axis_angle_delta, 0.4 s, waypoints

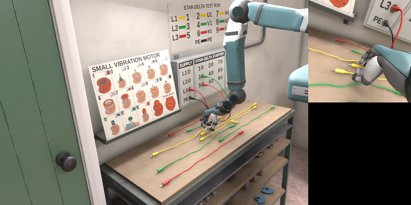R 527 110 908, 10 35 -93, 96 -27 0, 9, tips 18 29 106, 18 64 108, 6 43 74. Camera -183 1025 1472, 72 -61 -33, -66 -74 -9

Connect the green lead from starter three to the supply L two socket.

position: 8.3 0.1 -0.8; rotation: -0.23 -0.06 -0.97 1.2; gripper: 1.0; thumb: -0.1 0.0 0.0; index: 0.0 0.0 0.0; middle: 0.0 0.0 0.0
